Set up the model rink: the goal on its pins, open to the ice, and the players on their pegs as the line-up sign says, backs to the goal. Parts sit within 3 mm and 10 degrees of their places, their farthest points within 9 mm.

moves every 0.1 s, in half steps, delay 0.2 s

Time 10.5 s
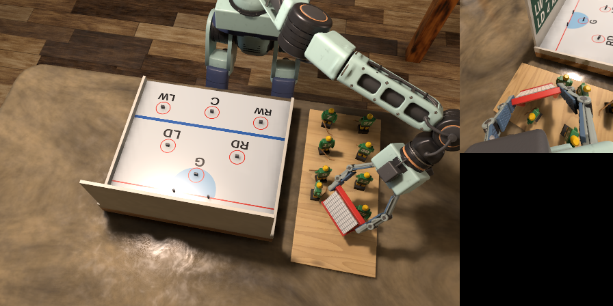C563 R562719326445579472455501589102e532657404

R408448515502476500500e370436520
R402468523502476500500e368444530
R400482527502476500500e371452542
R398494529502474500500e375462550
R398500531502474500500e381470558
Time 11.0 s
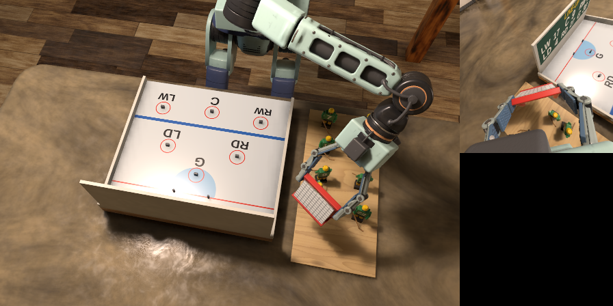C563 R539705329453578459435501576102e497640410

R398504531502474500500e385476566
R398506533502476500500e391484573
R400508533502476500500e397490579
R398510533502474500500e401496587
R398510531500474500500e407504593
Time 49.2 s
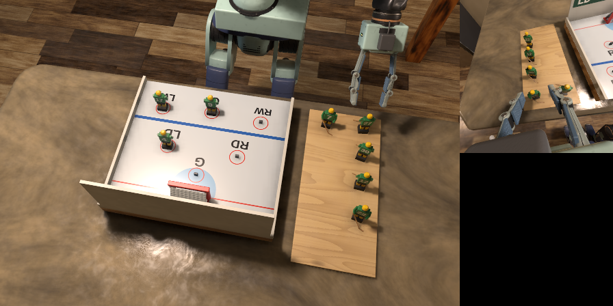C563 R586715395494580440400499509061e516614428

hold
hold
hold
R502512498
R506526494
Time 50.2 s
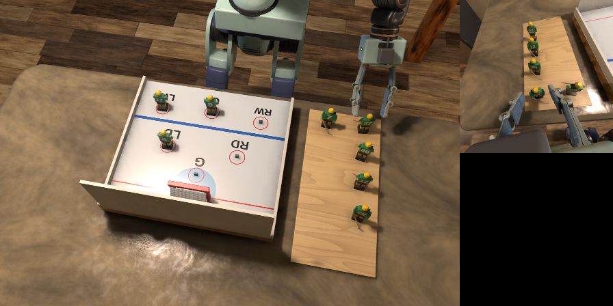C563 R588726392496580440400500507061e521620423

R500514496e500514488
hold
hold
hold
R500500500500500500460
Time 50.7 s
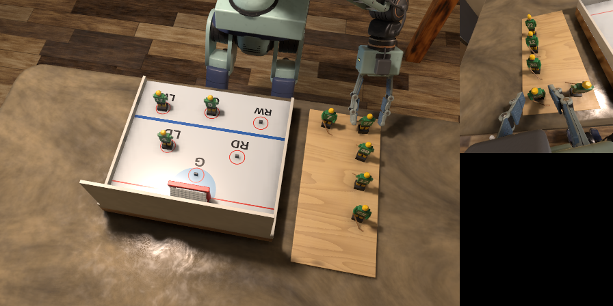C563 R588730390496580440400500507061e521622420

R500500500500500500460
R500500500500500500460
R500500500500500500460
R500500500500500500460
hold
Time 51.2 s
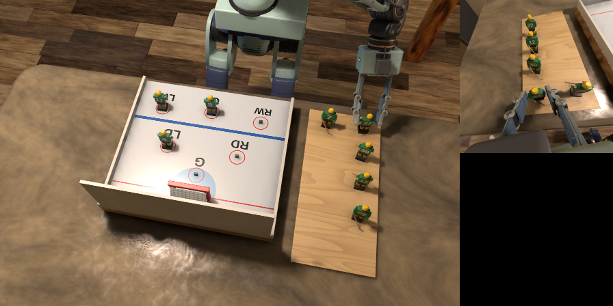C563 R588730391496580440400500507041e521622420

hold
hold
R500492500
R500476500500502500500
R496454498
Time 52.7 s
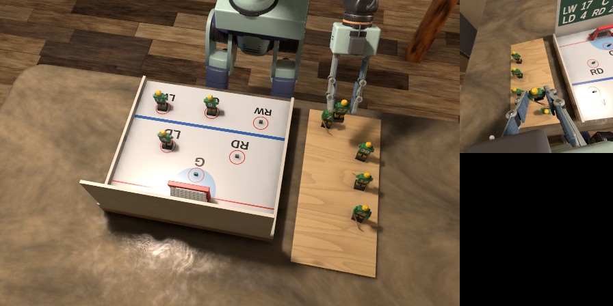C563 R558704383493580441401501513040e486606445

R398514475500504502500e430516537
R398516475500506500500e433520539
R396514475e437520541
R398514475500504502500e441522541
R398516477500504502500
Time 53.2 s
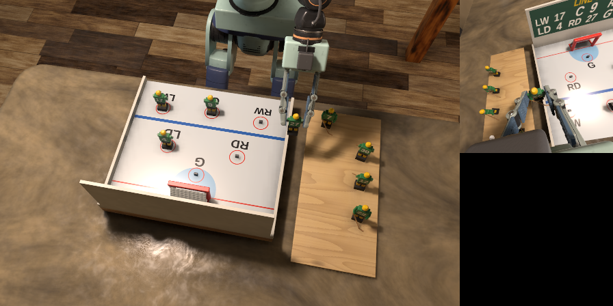C563 R530708376491580441401501517040e466612456

R402518477500504500500
R416520481498504500500
R436526485
R460530491500504502500
R478528494
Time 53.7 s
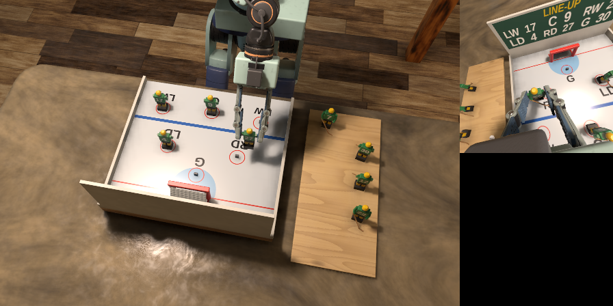C563 R503713370488580441402500520040e454618465

R492520498
R498510500
hold
hold
hold
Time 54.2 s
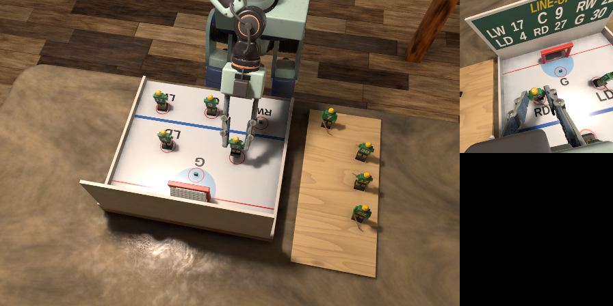C563 R499718369487580442402500521040e453620463

R502506502e490508498
R502512502498498498500
R502514502
R502512500
R502514500
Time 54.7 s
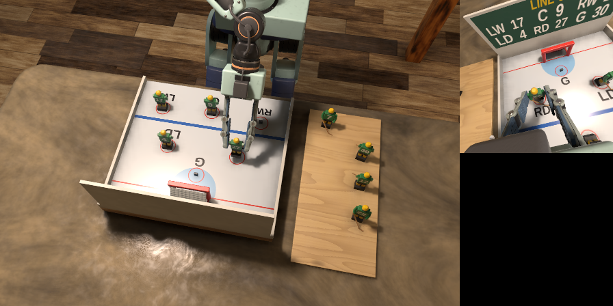C563 R499720370488580441402501521040e451622462

R500516500
R500518500
R500520500
R500520500
R500516500
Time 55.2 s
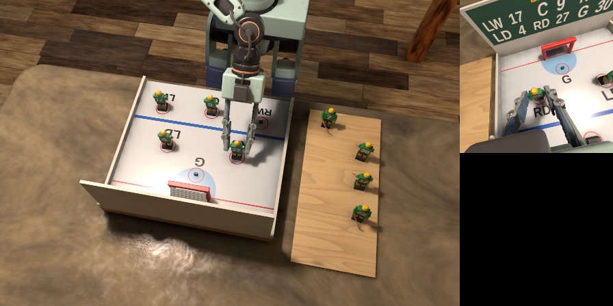C563 R499724369488580441402500521040e450625459

R500506502
R500500502
hold
hold
R500500500502500500523
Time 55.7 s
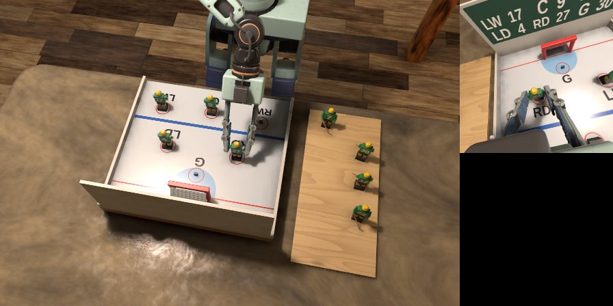C563 R499725369488580441402501521040e450625459

hold
hold
R500498500
hold
hold
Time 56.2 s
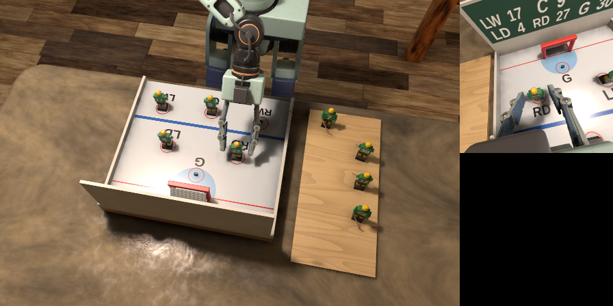C563 R499725369488580441402500521063e450624459

R500498500
R502484504
R502466508
R506442510
R514426510
R534420498500492500500e518472532
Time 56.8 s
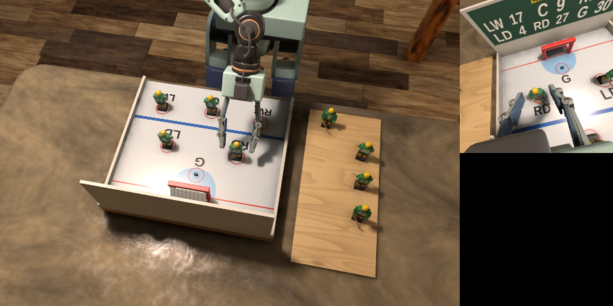C563 R500719371488580441402501521064e453619465

R556424481500480500500e510490508
R573446461502468500500e504504474
R587468449502460500500e499520446
R591490439502452500500e493538428
R589502439500448500500e489552420
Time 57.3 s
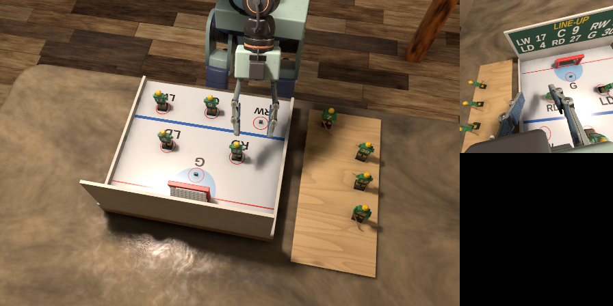C563 R514701366499581441400500503064e456617463

R589512437500444498500e491564412
R589518435500444498500e497574408
R587520435500444500500e507582404
R585520437500446500500e519586404
R585522437500446500500e533586406
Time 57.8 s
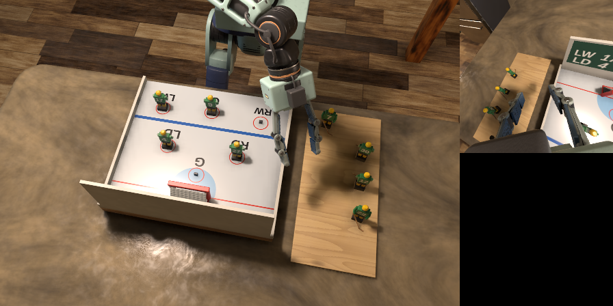C563 R539703349527582449411501454063e455635438

R585524437500446500500e549584407
R575526443500452502500e555580419
R563528453498458502500
R546532467498468500500
R528532480498478500500
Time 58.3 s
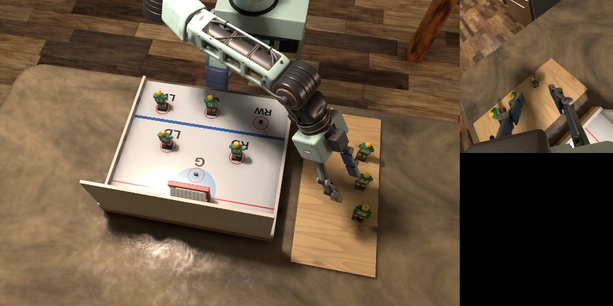C563 R561709332546583469443501418064e469657415

R512524492498488500500
R502514498
R498506500
hold
hold
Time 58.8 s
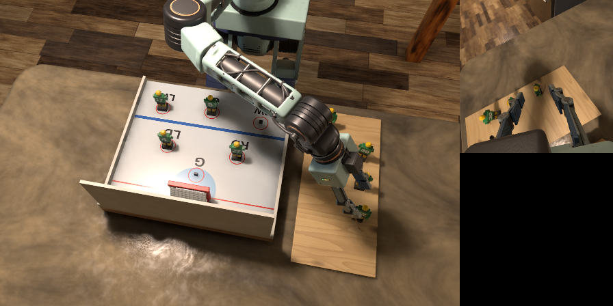C563 R567716329550583476456500410064e473662411

hold
R504514498500500500477
R510528498
R514540496
R516544496498502500500
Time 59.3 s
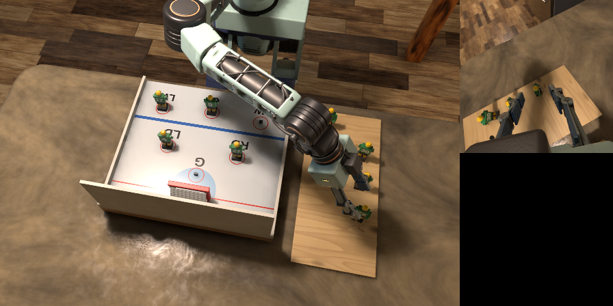C563 R567719328550583476456500410055e474664410

R514542494e508522492
R510534494e508522492
R506522496e506516494
R504514498
hold
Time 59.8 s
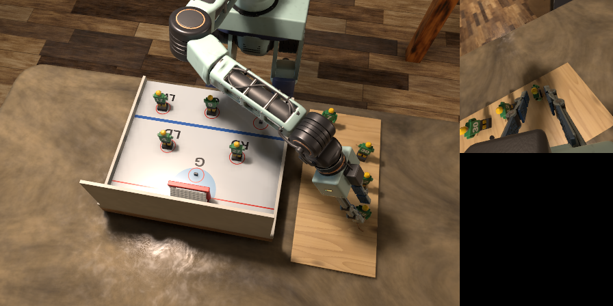C563 R571728327550583475455500411041e476669408

hold
hold
R500500500500500500460
hold
hold
hold
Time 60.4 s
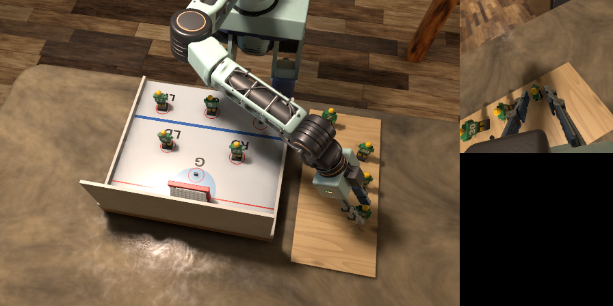C563 R571729327550583474455500411035e476669408

hold
hold
hold
hold
R500498500
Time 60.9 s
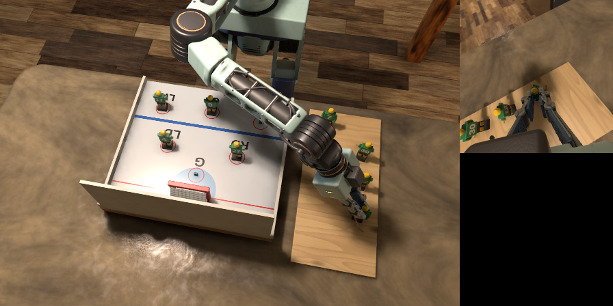C563 R571729327550583474455500411013e476669408

R500490500500508500500
R500478500500520500500
R498466504500532500500
R492454506500542500500
R482450516500550502500e500418524
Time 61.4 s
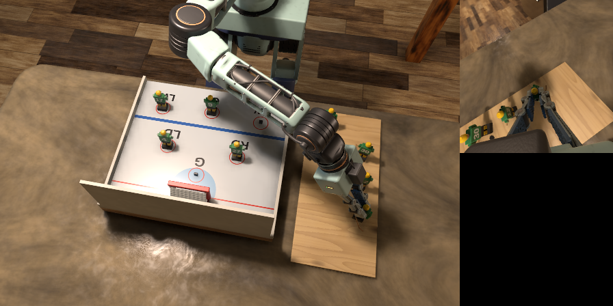C563 R571725327546583468443500418013e475662410

R476452526502554502500e502410532
R470460536502558500500e508406538
R463468542502558500500e513410542
R459480547502558500500e518424538
R459486549502558500500e524432534
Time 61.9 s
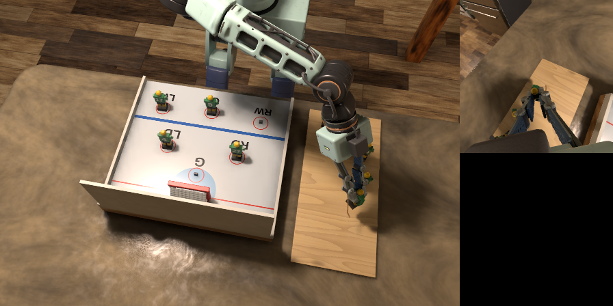C563 R564713335524583449410499456013e477638419

R459492551502558500500e528442528
R459494551502558500500e532452522
R459498551500558500500e536460518
R459500553500560502500e538466513
R459500553502558502500e536474508
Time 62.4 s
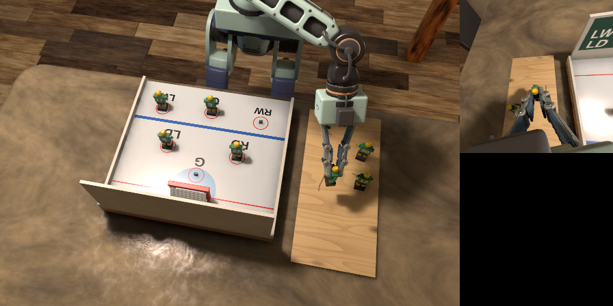C563 R552711348495583444400500509013e484622427

R459500553502558500500e534480506
R459500551502558500500e532484504
R459500553502558500500e530486502
R459502553502558500500e526490500
R459500553502558500500e522494500
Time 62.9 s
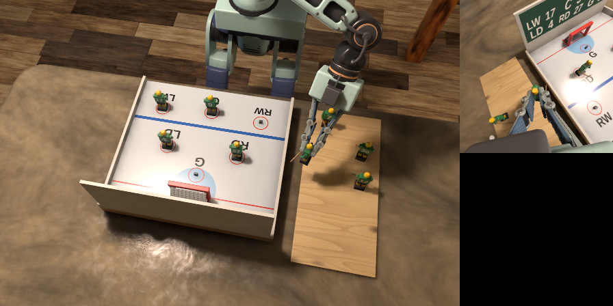C563 R541711363467583455420500559013e492616430

R461500553502558502500e518496498
R461500553500556502500e514498498
R461502553500556502500e508498500
R459500555500558500500e502498502
R461502553502558500500e498498502
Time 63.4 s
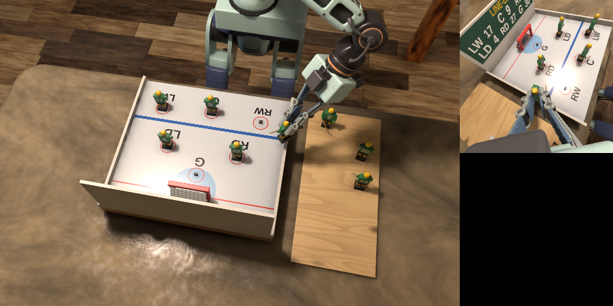C563 R530711378448583479462500593013e496615430

R461506551502556500500e494500502
R467512546500552500500e492502500
R473516538500544500500e490506496
R482520526502532502500
R490522514502524500500
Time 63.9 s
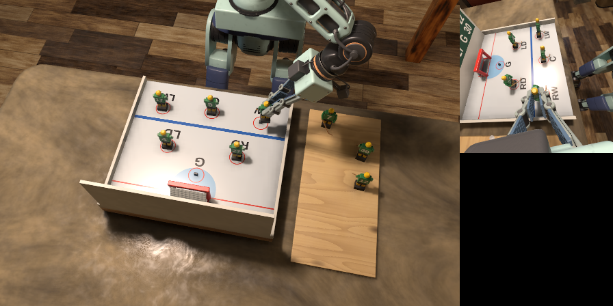C563 R520713390445583506511500599013e495614430

R498518504500512500500
R500510502
R500504500
hold
hold
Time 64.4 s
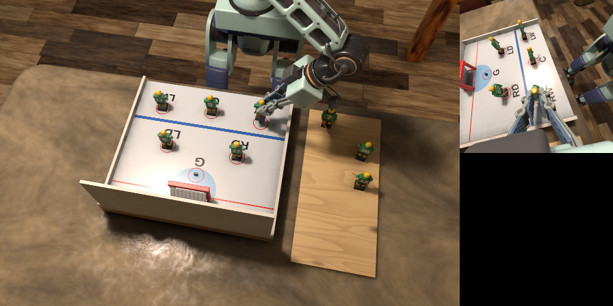C563 R519717392445583512522500598013e495617428

R502508500500500498500
R502514500
R502514500
R502514500
R502514500
R500516500
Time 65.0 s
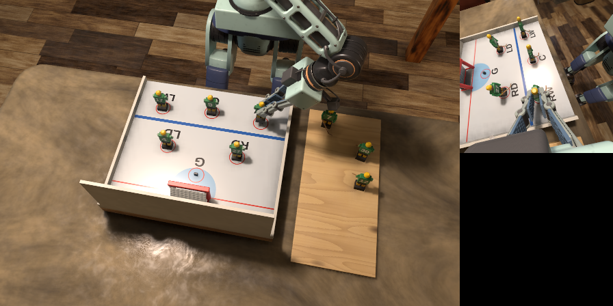C563 R519720392446583513522499598013e495618427

R500518500e494514490
R500520500
R500520500
R500514500
R500506500
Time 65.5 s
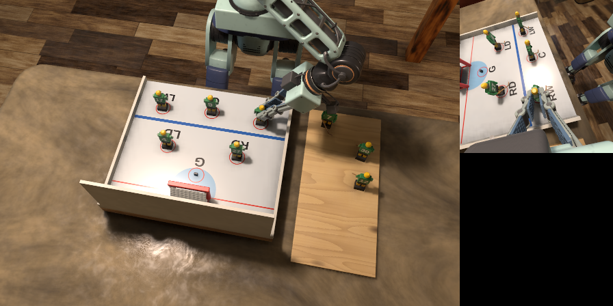C563 R519724392446583512522500598013e495620425

R500500500
hold
R500498500
hold
hold
R500498500500500500540
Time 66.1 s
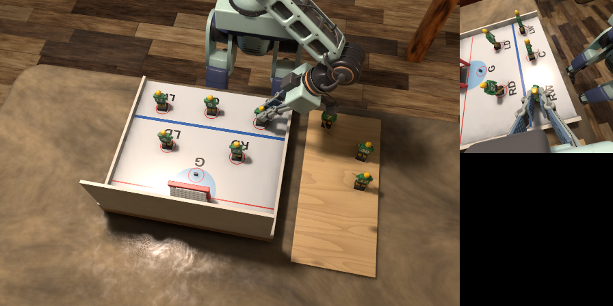C563 R519724392446583512522500598013e494620425

R500498500500500500540
R500500500500500500540
R500500500500500500540
hold
hold
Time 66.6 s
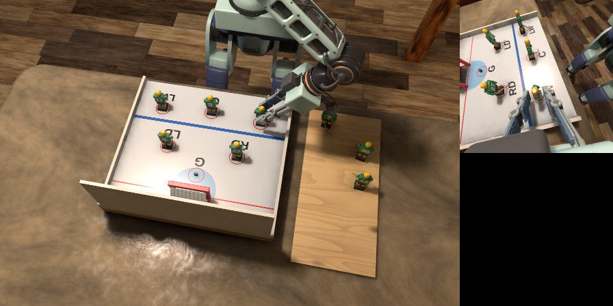C563 R519724392446583512522500598047e494620425

hold
hold
R502494500
R504482498
R514468496
R528458494e524480512
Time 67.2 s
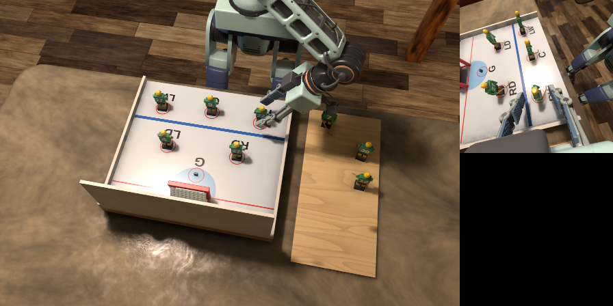C563 R519722392446583512522500598061e495619426

R546458487500494500500e542480507
R564464481500486500500
R574476479502476502500
R578488477500464504500e550514479
R580496477500454504500e550514481
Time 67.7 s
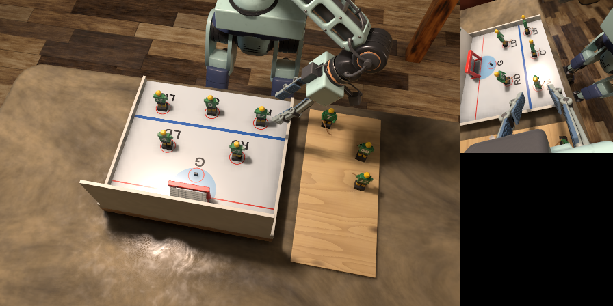C563 R533712388445583507512499599061e505616426

R580498479500448504500e548512485
R580500477498446504500e544510489
R582502477498444504500e542508491
R580500477498446502500e538506496
R580500477496446502500e532506498
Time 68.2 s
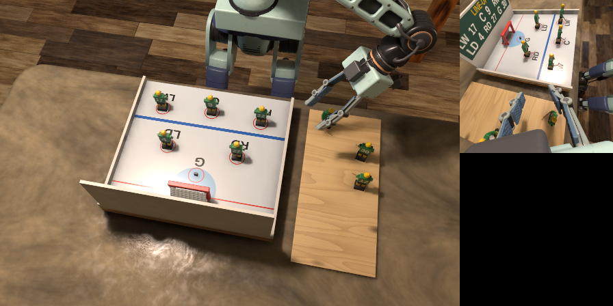C563 R556711382444580479464499593061e519620422

R582502477496444502500e528506500
R584504477496444502500e524504500
R576506477496448502500e518506498
R566510481496454502500e512506496
R550518485498462500500
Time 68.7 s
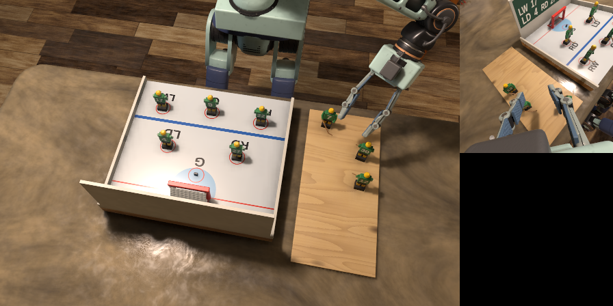C563 R578712376460578451422499563061e527622421

R532524492498472500500
R516524496498484498500
R506518498500492498500
R500508500
hold
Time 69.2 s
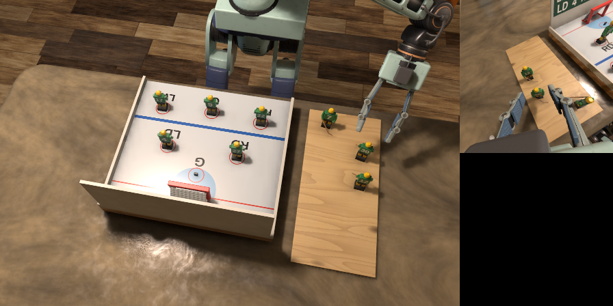C563 R586717374472577442410500544061e528624420

R500500500
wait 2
R498512496
R498526492500502500500
R496538488
R494542486e502526482
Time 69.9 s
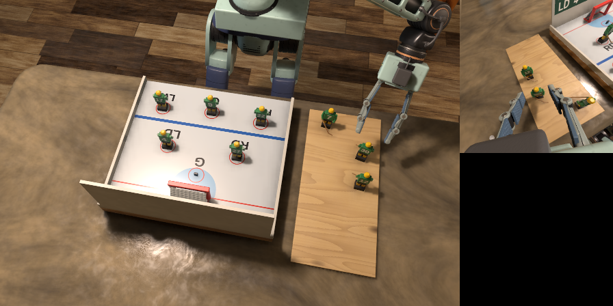C563 R585719373472577442410500544061e528625419

R494538486e500524482
R494532488e500520486
R498522492
R498514496
hold
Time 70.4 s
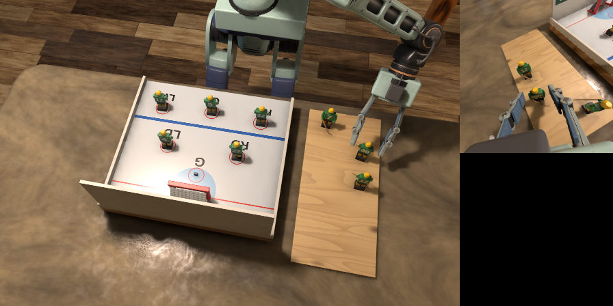C563 R584729370471577443411500545061e529631415

hold
R500500500
hold
R500500500500500500460
R500500500500500500460
R500500500500500500460
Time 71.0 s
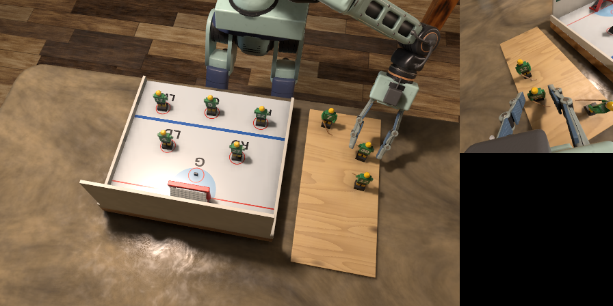C563 R584731369471577443411500545061e529631415

R500500500500500500460
R500500500500500500460
hold
R500498500
R498484500
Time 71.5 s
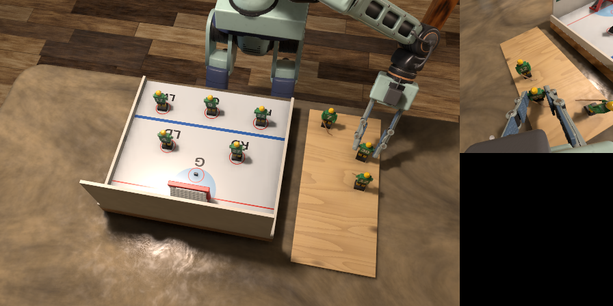C563 R584731369471577443411500545040e529631415

R494466498500498500500
R478450498500496500500
R456442497500496500500
R430446493500496500500e426450535
R410454491500494500500e413450541
